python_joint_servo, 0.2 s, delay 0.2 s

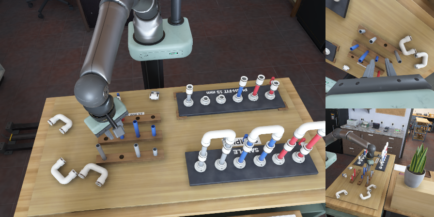R joints 10 49 -4 55 4 83 -50, 671 -126 167, -11 5 -99, 59 -80 -11, 30. Torso joints 527. Base. Camera 1077 13 803, -60 2 -80, 8 100 -4
arm.servo_j([0.176, 0.853, -0.064, 0.961, 0.074, 1.448, -0.877])
arm.gripper.move(0.030)
torso.move(0.527)
base.move(0.000, 0.000, 0.000)

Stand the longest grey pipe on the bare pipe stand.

arm.servo_j([0.256, 0.896, -0.051, 0.900, 0.035, 1.350, -1.070])
